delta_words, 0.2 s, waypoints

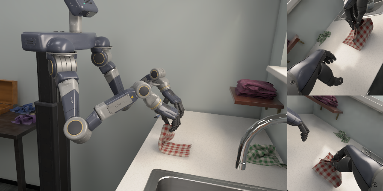R 139 426 1079, 11 96 24, 99 -10 -3, 0, tips 16 47 123, 22 58 127, 4 57 124, -12 49 119, -27 52 110. L 165 440 1273, 0 100 0, -77 0 64, 65, tips 15 -7 125, 21 -86 125, 4 -86 125, -13 -87 122, -28 -89 109. Base. Camera 1442, 1 25 97, 100 -5 0

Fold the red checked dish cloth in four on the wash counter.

R right 14 down 4 near 4 tipaway 1 tipleft 6t504535478i497473488m501491496r500500500l500500500 L right 0 tipaway 0 close 1t500499500i500500500m500500500r500500500l500500500
